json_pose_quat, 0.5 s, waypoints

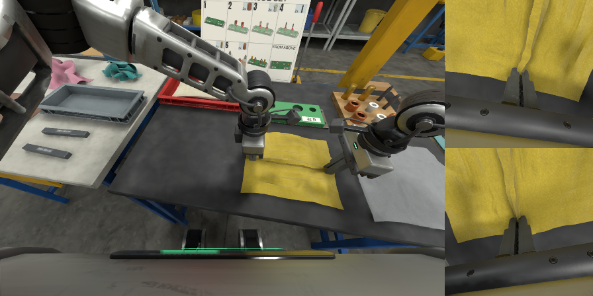R 301 -299 835, 3 14 -99, 99 -16 1, 2. L 344 -89 835, -2 -14 -99, -99 16 -1, 2. Base. Head 0 55. Camera 112 0 1204, 58 0 -82, 0 -100 0
{"right": {"position": [0.301, -0.299, 0.835], "rotation": [0.042, -0.761, -0.645, -0.055], "gripper": 0.002}, "left": {"position": [0.344, -0.089, 0.835], "rotation": [0.053, 0.646, -0.760, 0.048], "gripper": 0.002}, "base": [0.000, 0.000, 0.000], "head": [0.001, 0.958]}

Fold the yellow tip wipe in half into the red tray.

{"right": {"position": [0.301, -0.299, 0.875], "rotation": [0.043, -0.761, -0.645, -0.055], "gripper": 0.001}, "left": {"position": [0.344, -0.089, 0.875], "rotation": [0.052, 0.646, -0.760, 0.045], "gripper": 0.001}}
